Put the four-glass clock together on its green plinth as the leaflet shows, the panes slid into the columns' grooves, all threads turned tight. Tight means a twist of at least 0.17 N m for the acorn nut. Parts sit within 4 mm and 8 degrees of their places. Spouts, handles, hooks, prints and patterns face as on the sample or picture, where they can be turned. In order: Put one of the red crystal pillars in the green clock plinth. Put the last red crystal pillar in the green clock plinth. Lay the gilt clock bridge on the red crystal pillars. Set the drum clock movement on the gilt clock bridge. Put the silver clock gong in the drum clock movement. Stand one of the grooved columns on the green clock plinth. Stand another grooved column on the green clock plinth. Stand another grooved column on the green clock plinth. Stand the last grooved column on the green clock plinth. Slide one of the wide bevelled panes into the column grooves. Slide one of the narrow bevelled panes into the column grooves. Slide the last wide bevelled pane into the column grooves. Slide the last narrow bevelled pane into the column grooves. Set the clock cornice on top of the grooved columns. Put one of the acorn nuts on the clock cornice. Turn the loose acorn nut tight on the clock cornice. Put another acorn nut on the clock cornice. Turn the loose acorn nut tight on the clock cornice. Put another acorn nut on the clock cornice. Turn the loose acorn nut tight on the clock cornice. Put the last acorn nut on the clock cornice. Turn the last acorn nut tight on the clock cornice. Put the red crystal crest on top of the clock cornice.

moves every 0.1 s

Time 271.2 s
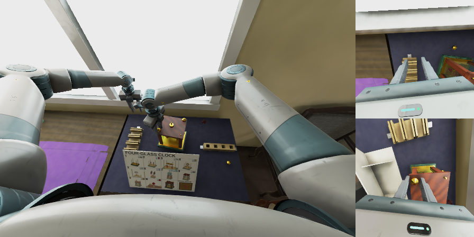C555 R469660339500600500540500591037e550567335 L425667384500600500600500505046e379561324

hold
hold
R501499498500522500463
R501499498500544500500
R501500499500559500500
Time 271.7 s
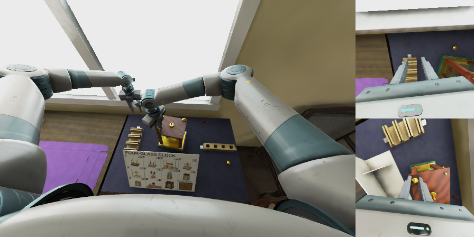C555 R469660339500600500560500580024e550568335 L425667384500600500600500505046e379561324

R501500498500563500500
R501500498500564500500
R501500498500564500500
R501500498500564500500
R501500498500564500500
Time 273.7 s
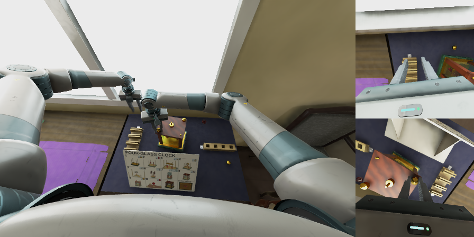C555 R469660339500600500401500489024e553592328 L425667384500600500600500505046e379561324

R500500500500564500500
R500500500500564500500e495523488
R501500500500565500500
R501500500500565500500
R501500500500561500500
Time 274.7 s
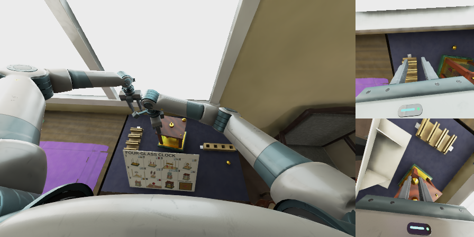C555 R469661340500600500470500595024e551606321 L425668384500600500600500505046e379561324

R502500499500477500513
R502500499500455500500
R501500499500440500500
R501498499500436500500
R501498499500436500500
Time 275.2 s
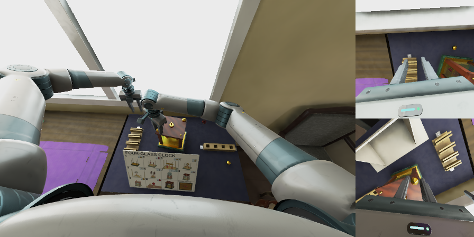C555 R469661339500600500420500560037e552600324 L425668384500600500600500505046e379561324

R501498499500436500500
R501499499500436500500
R501499499500435501500
R501499498500435501500
R501498498500435501500
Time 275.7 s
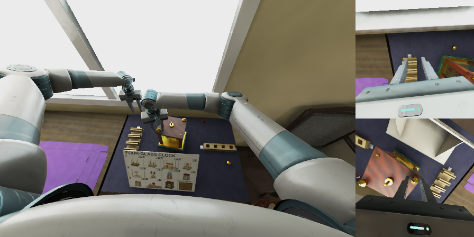C555 R469661339500600500407500464037e553590329 L425668384500600500600500505046e379561324

R501498499500436500500
R501499499500436500500
R501499499500436500500
R501499498500435500500
R501498499500435500500
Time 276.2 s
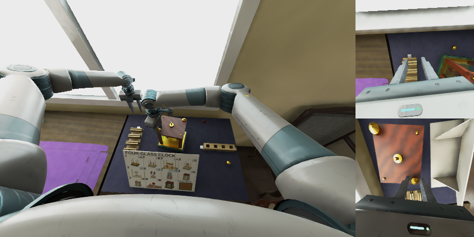C555 R469661339500600500479500402037e553582332 L425668384500600500600500505046e379561324

R501499499500435500500
R501499499500436500500
R501499498499436500500
R501499499500436500500
R501499499500435500500
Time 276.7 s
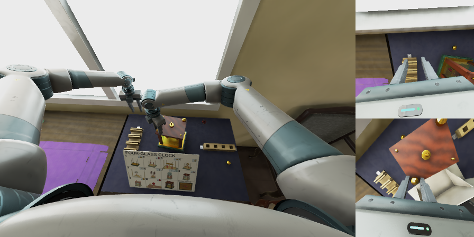C555 R469661339500600500571500430037e552576333 L425668384500600500600500505046e379561324

R501499499500435500500
R501499498500435500500
R501499498500436500500
R501498499500436500500
R501499499500436500500
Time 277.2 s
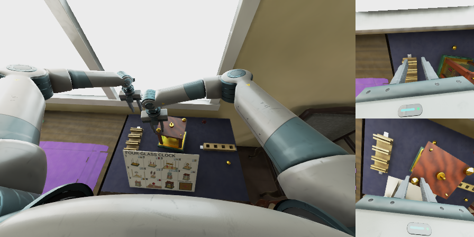C555 R469661339500600500598500522037e551571334 L425668384500600500600500505046e379561324

R501499499500435500500
R501499499500435500500
R501499499500439500500
R501499498500458500500
R501498499500479500500
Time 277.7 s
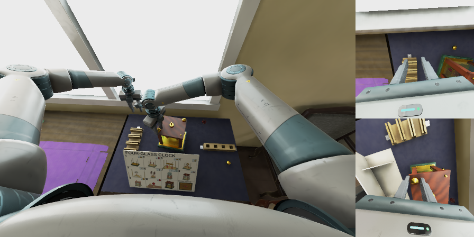C555 R469661339500600500541500591037e550567335 L425668384500600500600500505046e379561324

hold
R501499499
hold
R501499499500504500463
R501499499500522500500
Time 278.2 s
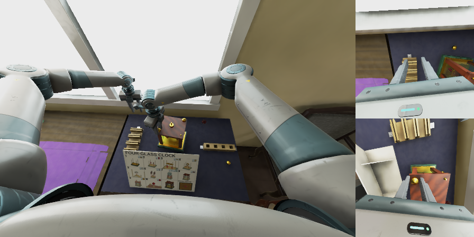C555 R469661339500600500537500593025e550567335 L425668384500600500600500505046e379561324

R501499499500543500500
R501499499500558500500
R501499499500563500500
R501499499500565500500e501513498
R501499499500565500500
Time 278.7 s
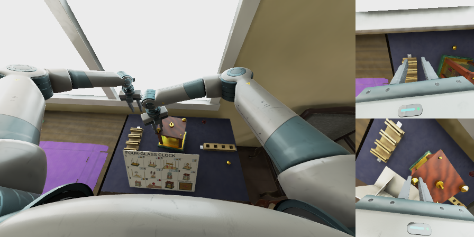C555 R469661339500600500593500537024e551570335 L425668384500600500600500505046e379561324

R501499499500565500500
R501499499500564500500
R500499499500564500500
R500499499500564500500
R500499499500565500500
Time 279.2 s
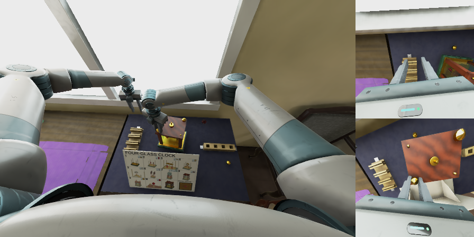C555 R469661339500600500581500442024e552575334 L425667384500600500600500505046e378561324

R500499499500565500500
R500499499500565500500
R500499499500562500500
R500499499500550500500
R500499499500536500500
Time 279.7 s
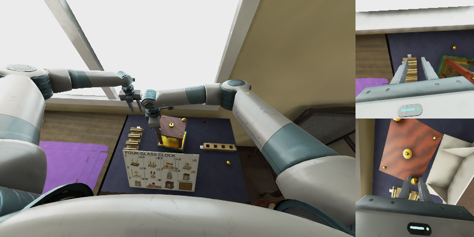C555 R469661339500600500500500400024e552580332 L425667384500600500600500505046e378561324

R500499499500526500500
R500499499500522500500
R500499499500521500500
R500499499500524500500
R500499499500536500500
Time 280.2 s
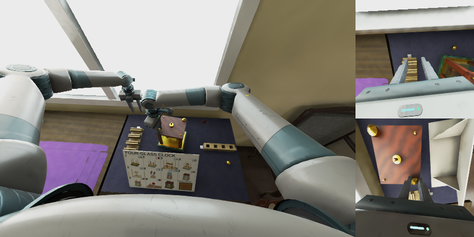C555 R469661339500600500463500407024e553583332 L425667384500600500600500505046e378561324

R500499499500550500500e500517494
R500499499500560500500
R500499499500564500500
R500499500500564500500
R500499500500564500500
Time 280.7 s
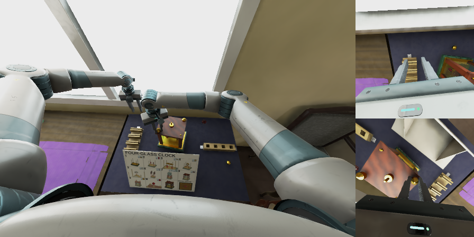C555 R469661339500600500405500469024e553591329 L425667384500600500600500505046e378561324

R500499500500565500500
R500499500500565500500
R500499500500565500500
R501499500500564500500
R501499500500564500500
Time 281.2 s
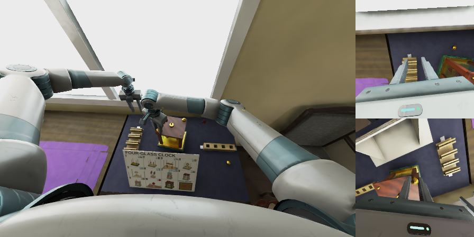C555 R469661339500600500423500563024e552599325 L425667384500600500600500505046e379561324

R501499500500561500500
R501499499500543500500
R501499499500522500500
hold
hold
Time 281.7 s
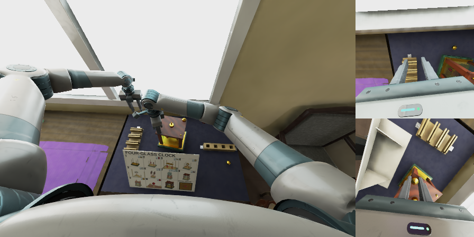C555 R469661339500600500470500595024e551605321 L425667384500600500600500505046e379561324

hold
R501499499500478500513
R501499499500456500500
R501499499500441500500
R501499499500437500500
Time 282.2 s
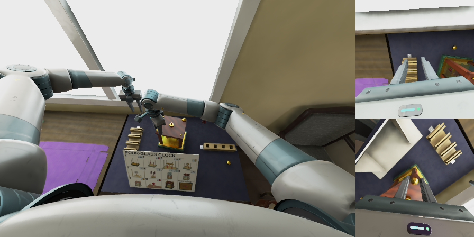C555 R469661339500600500434500575037e552601324 L425667384500600500600500505046e379561324

R501499499500436500500
R501499499500436500500
R501499498500437501500
R501498499500437501500
R501498499500437501500
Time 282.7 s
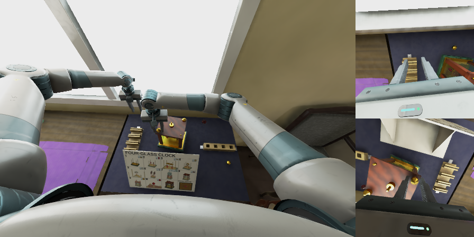C555 R469661340500600500401500486037e553591328 L425667384500600500600500505046e379561324

R501498498500436500500
R501499498500436500500
R501499499500436500500
R501499499500437500500
R501499499500437501500
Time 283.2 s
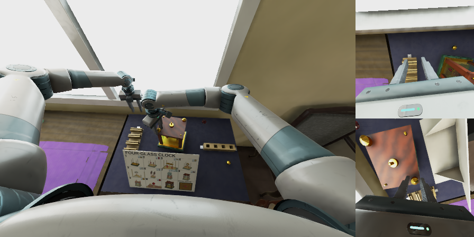C555 R469661340500600500457500410037e553583331 L425667384500600500600500505046e379561324

R501499498499436500500
R501498499500436500500
R501499499500436500500
R501499499500437501500
R501499499500437500500
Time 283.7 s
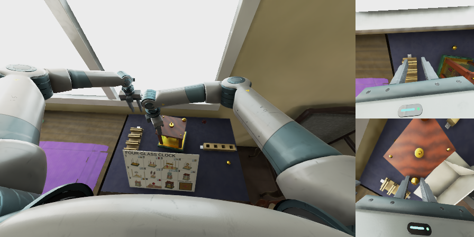C555 R469661339500600500552500415037e552577333 L425667384500600500600500505046e379561324

R501499499500440500500
R501499499500458500500
hold
hold
R501498499500499500500
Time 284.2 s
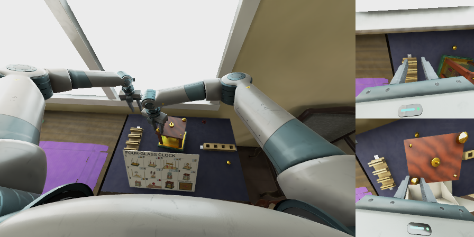C555 R469661339500600500590500455037e551574334 L425667384500600500600500505046e379561324

hold
hold
R501499498500522500463
R501499498500544500500
R501500498500559500500
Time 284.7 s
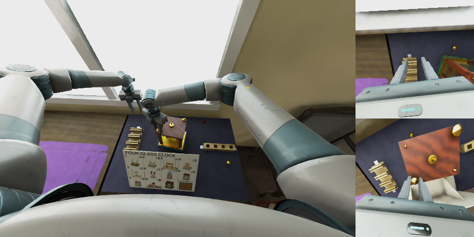C555 R469661339500600500577500437024e552575334 L425667384500600500600500505046e379561324

R500500499500563500500
R500500499500564500500e502518495
R501500499500564500500
R501500499500564500500
R501500499500564500500
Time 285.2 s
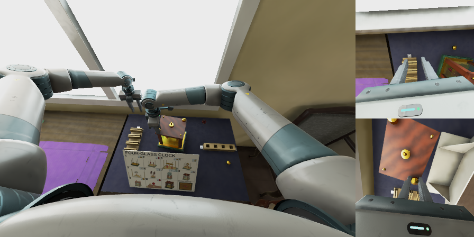C555 R469661339500600499490499400024e553582332 L425668384500600500600500505046e378561324

R501500499500564500500
R500500499500564500500
R500500499500564500500
R500500499500562500500
R500500499500549500500
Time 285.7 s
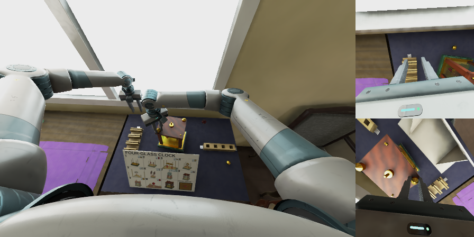C555 R469661339500600500412499453024e553589330 L425668384500600500600500505046e378561324

R501500499500535500500
R501500499500526499500
R501500499500522499500
R501500499500522500500
R501499499500496500500
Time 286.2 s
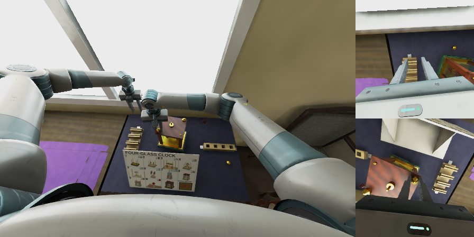C555 R469661339500600500400500496024e553592328 L425668384500600500600500505046e379561324

hold
hold
hold
hold
R501499499500505500500
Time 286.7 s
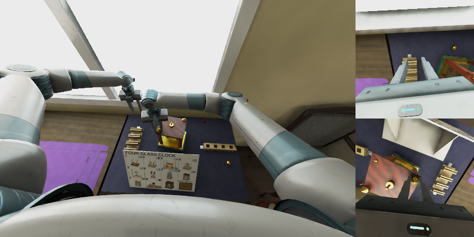C555 R469661339500600500401500487024e553591328 L425668384500600500600500505046e379561324

R501499499500512500500
R501499499500517500500
R501499499500517500500
R501499499500512500500
hold
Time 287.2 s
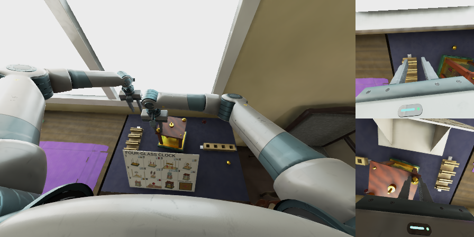C555 R469661339500600499400500506024e553593328 L425668384500600500600500505046e379561324

hold
hold
R501499499501501500522
hold
hold
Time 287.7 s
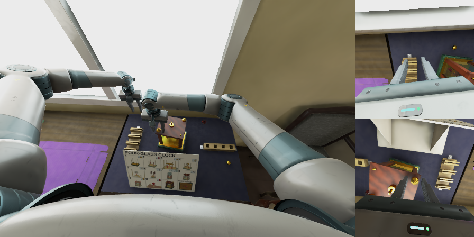C555 R469661339500600500400500508046e553593328 L425668384500600500600500505046e379561324

R501499499500501500500
hold
hold
R501487498
R502475498
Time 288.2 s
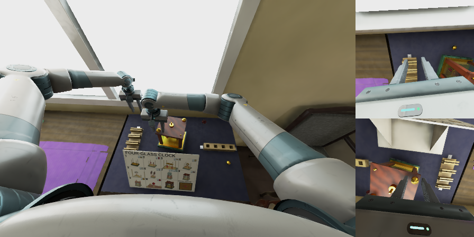C555 R469659339500600500400500509046e553593328 L425668384500600500600500505046e379561324

R506467497500497500500
R513468495500492500500
R527474492500484500500
R541482488500476500500
R552495484500470500500
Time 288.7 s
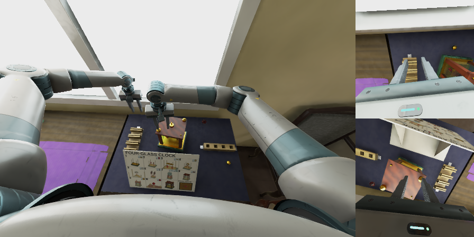C555 R479647337500600501401500487046e562586331 L425668384501600500600500505046e379561324

R557506482499466500500
R559514481499464500500
R560517481499464500500
R559519481500464500500
R559520481500464500500
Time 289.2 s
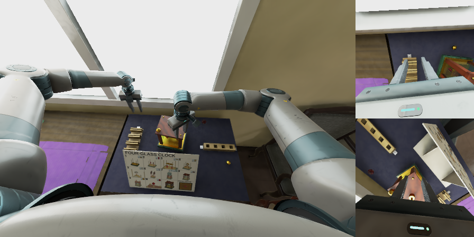C555 R505654329499600500423499437046e588585327 L425668384500600500600500505046e378561324

R558523482500465499500
R557526483500466499500
R556528482500466499500
R556528483500466500500
R555528483500466500500
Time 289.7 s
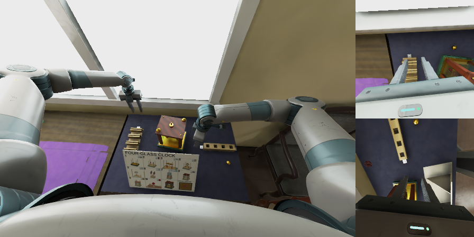C555 R530666322499600500466500406046e611585316 L425668384500600500600500505046e378561324

R555529483499466500500e545493471
R555529482499466500500e543491470
R556529482500466500500e541491468
R555529483500467500500e538491468
R555529483500467500500
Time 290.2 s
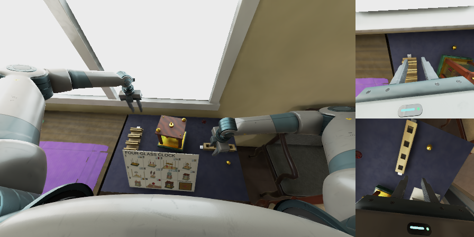C555 R554680315499600500518500402046e631582302 L425667384500600500600500505046e378561324

R555528483500466500500
R555528483501466500500
R554528483501467500500
R552528483500468499500e521490475
R543527486500473499500
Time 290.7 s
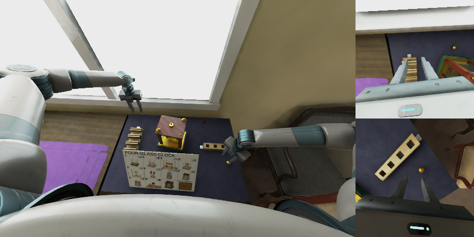C555 R578693308499600500564500423046e645578287 L425667384500600500600500505046e378561324

R532525490500480499500
R518522494500489500500
R507518497500495500500
R502511498
hold
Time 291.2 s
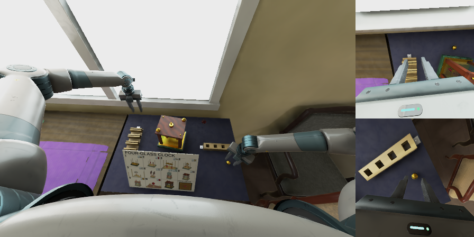C555 R585701306499600500574500433046e647579284 L425667384500600500600500505046e378561324

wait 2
R499499499
hold
R498500500
R498500500
hold
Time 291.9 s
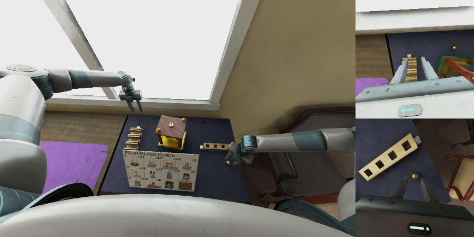C555 R584702307500600500574500432046e646580284 L425667384500600500600500505046e378561324

R499499499
hold
hold
R500506499500493500500
R501514499500486500500
R501522499500487500500e494515501
